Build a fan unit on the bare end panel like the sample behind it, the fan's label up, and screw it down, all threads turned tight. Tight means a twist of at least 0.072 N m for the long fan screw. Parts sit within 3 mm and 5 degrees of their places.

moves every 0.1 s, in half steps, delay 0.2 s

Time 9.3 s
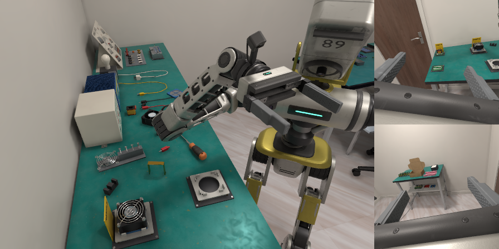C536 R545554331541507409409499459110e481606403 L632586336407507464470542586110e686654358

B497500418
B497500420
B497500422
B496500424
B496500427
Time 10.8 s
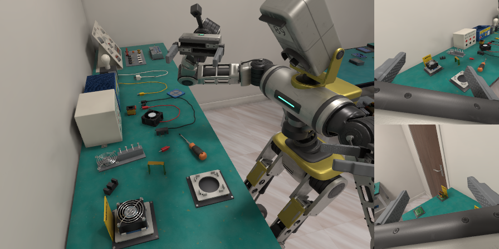C536 R499554395470507405404499530110e499606491 L567586341406507535534542584110e622654322

R501500498
hold
hold
R497510516505502497490
R495524534513502494500
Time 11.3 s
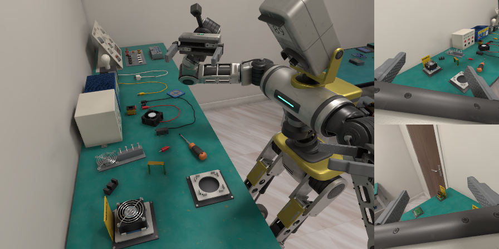C536 R499554396469507405405499531110e500606492 L566586341407507536535542584110e621654321

R494540557520504490500
R492552575527506488500
R490560587530508485500
R489562591533508483500
R489562591535506484500
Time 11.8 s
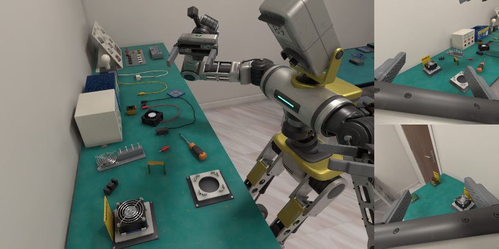C536 R497564410467525409406501535100e502606502 L566586341407507536535542584110e621654321

R488562593535506484500
R490562594532508485500
R490562594532508485500
R490562594533508483500
R490562594533508483500
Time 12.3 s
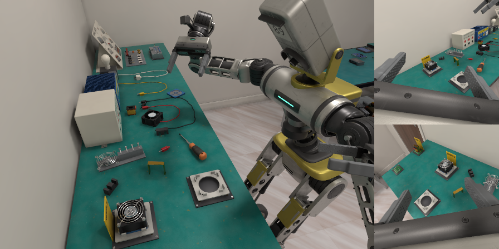C536 R495581435467556424409503542100e512606521 L566586341407507536535542584110e621654321

R491560596532508485500
R491560598530508487500
R491560596527508488500
R491558596522508490500
R490556594517508493500e623428562
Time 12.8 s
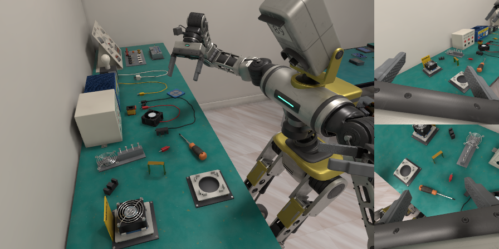C536 R492597462472579446413503549100e527605536 L566586341407507536535542584110e621654321

R491554592515508494500e623418543
R489554591511508497500e610430524
R488556593508508501500e591452511
R488554595503510503500
R488554593499510504500
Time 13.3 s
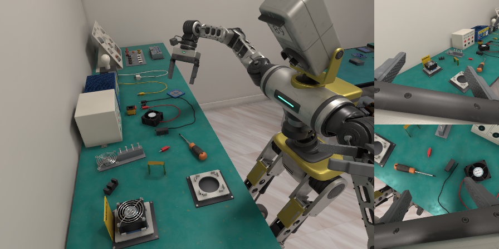C536 R489613487473587459417500555100e557589549 L566586341407507536535542584110e621654322

R489554591496508505500
R487554590493508508500
R485554590490508511500
R486552588488508511500
R488552589487508513500
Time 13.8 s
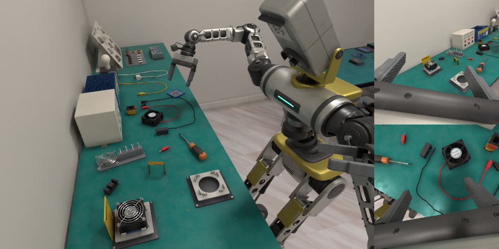C536 R486627512465584458422498562100e575584550 L566586341407507536535542584110e621654322

R488552589487508513500
R485552590485510512500
R486552588485510512500
R486552588487508513500
R488552589487508513500e479550506
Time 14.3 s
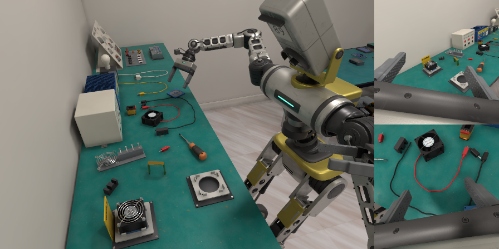C536 R482642536452573451427499569100e579591551 L566586341407507536535542584110e621654322

R486550586485508512500e469548504
R488546582487508513500
R491536566491506510500
R493526546494504506500
R496514524
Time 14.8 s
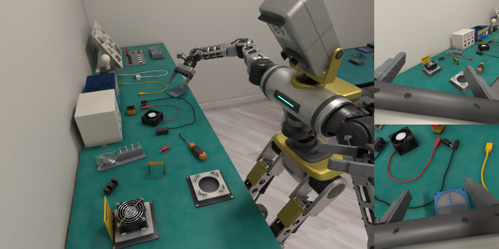C536 R479655559440559446433500574100e572602552 L566586341407507536535542584110e621654322

hold
hold
hold
R499516502
R501532503500502500500
R501540504
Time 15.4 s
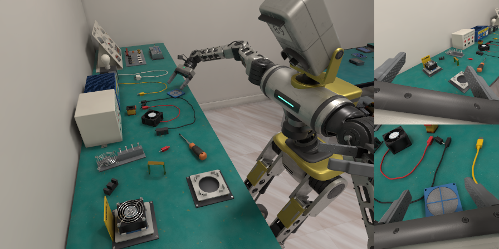C536 R479657563439557445433500574100e567605551 L566586341407507536535542584110e621654321

R501540504
R499534502
R500524500
R502512501
hold
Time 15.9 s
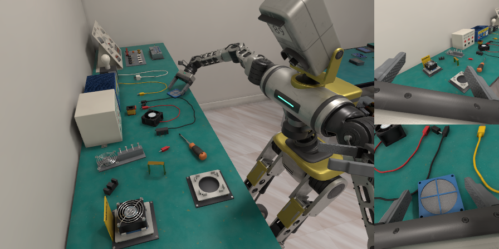C536 R479667564438557446434500575100e564607551 L566586341407507536535542584110e621654321

hold
R500500500500500500474
hold
hold
hold
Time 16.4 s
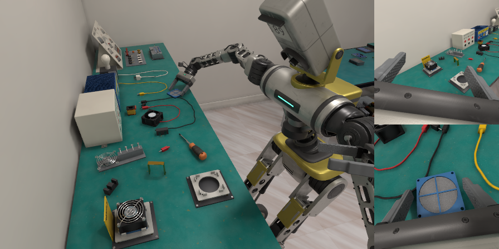C536 R479668564438557446434500575080e563608551 L566586341407507536535542584110e621654321

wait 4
R500484500
R501464496
R505446478500496500500
R508438456500490500500
R513450429500486500500
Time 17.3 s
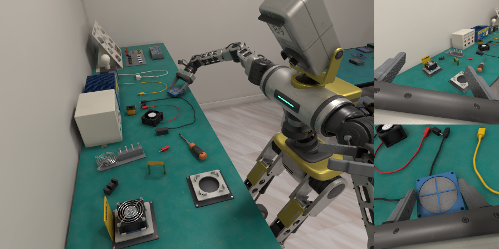C536 R479663563438557446434500575079e565606551 L566586341407507536535542584110e621654321

R517468404498482499500e546488501
R520478395497478501500e538492500
R521482393499478502500e529492501
R521486393500478500500e518490497
R521490393498478499500e509490499
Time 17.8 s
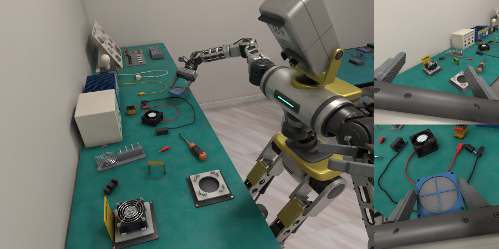C536 R482653543446557438424500565079e576602552 L566586341407507536535542584110e621654321

R520494395498478499500e504492499
R519496399500480500500e500496500
R516498415500484500500
R516498427500486500500
R517500423498484499500
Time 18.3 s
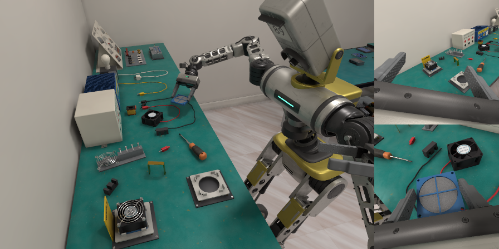C536 R488651512461557428412499548079e579599551 L566586341407507536535542584110e621654321

R516500413498482499500
R518500401500480500500
R521500397500480500500
R522500396500480500500
R522500396500478500500e446508497
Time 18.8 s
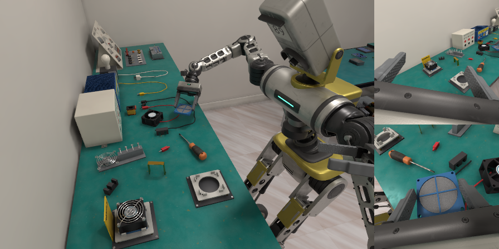C536 R493651489473557423406500533079e574598552 L566586341407507536535542584110e621654321

R520498401500480500500
R519498411500482500500
R517500423500484500500
R513500429500486500500
R516502419500484500500
